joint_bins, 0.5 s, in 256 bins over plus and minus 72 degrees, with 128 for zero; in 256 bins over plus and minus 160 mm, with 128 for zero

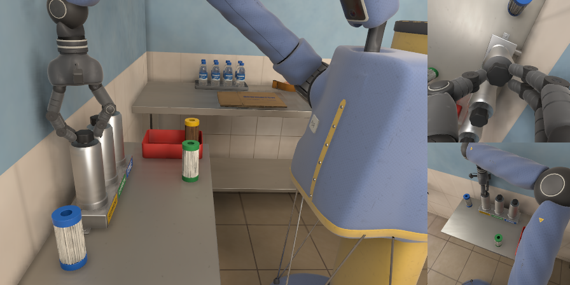R joints 131 7 -117 85 -72 42 150, 788 77 236, -1 0 -100, 97 25 -1, 36, tips 0 -31 176, 15 26 177, -15 27 177. Torso joints 463. Base. Camera 583 807 511, -13 -91 -39, -99 12 5

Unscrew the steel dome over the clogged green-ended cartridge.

133 138 129 138 126 128 147 77 128 125 129 128 133 129 128 132 129 128 128 128 128
